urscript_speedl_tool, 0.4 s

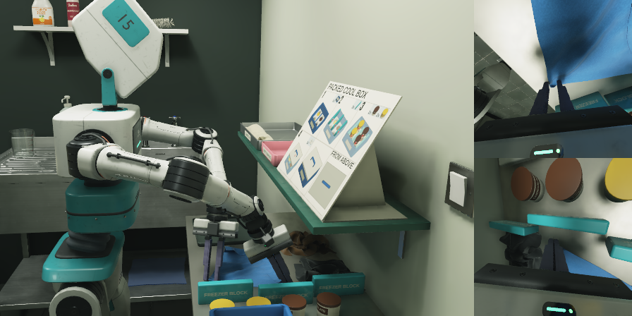R 156 647 1148, 45 89 6, -89 45 -4, 2. L -66 656 1200, -8 93 -36, 98 0 -21, 21. Base. Camera 673, 0 24 97, 100 -1 0

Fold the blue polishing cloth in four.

speedl(in_tool([0.000, 0.000, 0.000, 0.00, 0.00, 0.00]), a=5) # right
rq_move(255) # right
speedl(in_tool([0.000, 0.000, 0.001, -0.01, 0.00, 0.00]), a=5) # left
rq_move(225) # left
set_base([0.000, 0.000, 0.000])
